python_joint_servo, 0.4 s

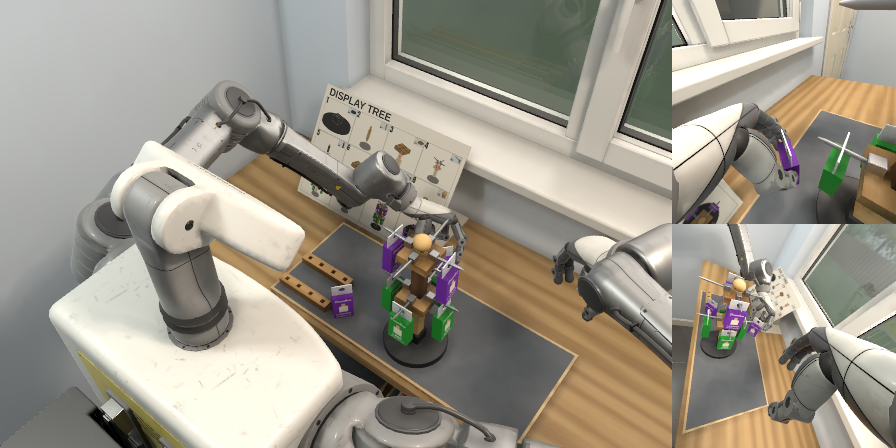R joints 64 82 -65 129 80 -46 16, 568 -244 353, 0 0 -100, 64 77 0, 60, tips 12 12 134, 26 89 136, 7 89 136, -11 43 71. L joints 74 42 -113 76 1 17 120, 665 53 143, -29 -38 -88, -79 62 -1, 40, tips 14 -22 134, 26 -78 135, 7 -78 135, -11 -44 64. Torso joints 864. Base. Camera -141 -380 1192, 51 47 -72, 63 -77 -5
right.servo_j([1.111, 1.438, -1.141, 2.257, 1.401, -0.802, 0.271])
right.gripper.move(0.060)
right.move_thumb(0.012, 0.012, 0.134)
right.move_index(0.026, 0.089, 0.136)
right.move_middle(0.007, 0.089, 0.136)
right.move_ring(-0.011, 0.043, 0.071)
left.servo_j([1.293, 0.740, -1.965, 1.320, 0.021, 0.288, 2.086])
left.gripper.move(0.040)
left.move_thumb(0.014, -0.022, 0.134)
left.move_index(0.026, -0.078, 0.135)
left.move_middle(0.007, -0.078, 0.135)
left.move_ring(-0.011, -0.044, 0.064)
torso.move(0.864)
base.move(0.000, 0.000, 0.000)

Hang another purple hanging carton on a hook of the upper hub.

right.servo_j([1.111, 1.439, -1.141, 2.258, 1.401, -0.801, 0.272])
right.gripper.move(0.061)
right.move_middle(0.007, 0.088, 0.136)
left.servo_j([1.481, 0.645, -2.075, 1.105, -0.032, 0.811, 1.981])
left.gripper.move(0.025)
left.move_thumb(0.015, -0.037, 0.131)
left.move_index(0.024, -0.071, 0.134)
left.move_middle(0.007, -0.071, 0.133)
left.move_ring(-0.011, -0.045, 0.061)
